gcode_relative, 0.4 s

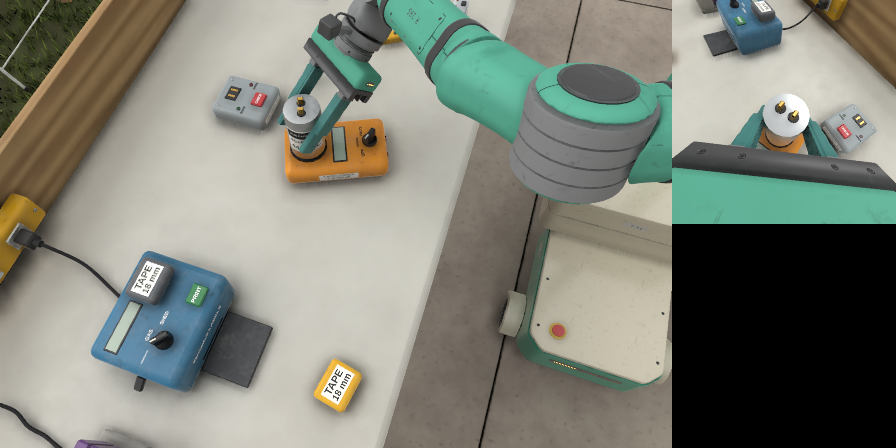R 114 -767 958, 55 -41 -72, -60 -80 0, 59. Camera 553 -492 1670, -38 -20 -90, -34 94 -6

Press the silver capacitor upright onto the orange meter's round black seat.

G91 G1 X0.0 Y-0.1 Z16.1 A0.0 B0.0 C0.0 S49.4
